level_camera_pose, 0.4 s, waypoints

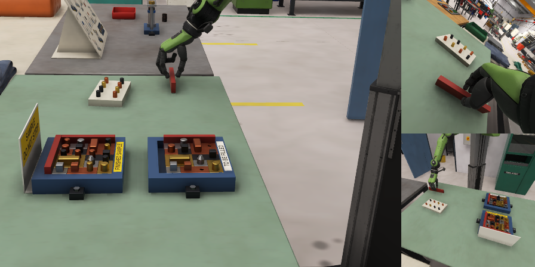R -70 517 1694, 1 100 0, -100 1 -10, 19, tips 15 30 125, 24 64 126, 6 65 125, -10 40 66. Base. Camera 558, 1 39 92, 100 -4 0
R483629674501600500400501490019t500500500i500500500m500500500r500500500 B500500500

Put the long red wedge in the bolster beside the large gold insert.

R482630673500600500400500490000t500506500i500493500m500492500
